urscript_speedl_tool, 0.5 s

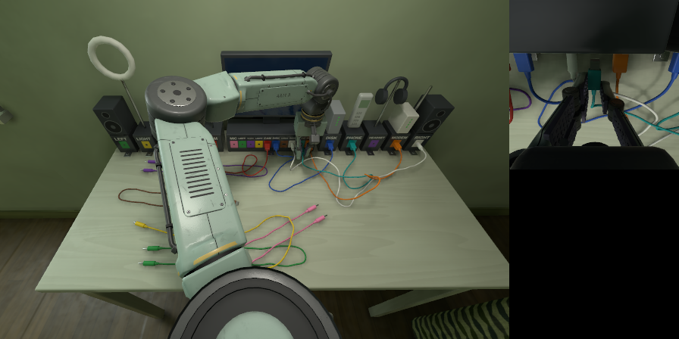R 164 526 526, 0 100 4, 100 0 1, 16. Base. Head 0 50. Camera 579, 0 76 65, 100 0 0

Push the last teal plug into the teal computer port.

speedl(in_tool([0.002, 0.000, 0.002, 0.00, 0.00, 0.00]), a=5)
rq_move(242)
set_base([0.000, 0.000, 0.000])
set_head([0.00, 0.00])
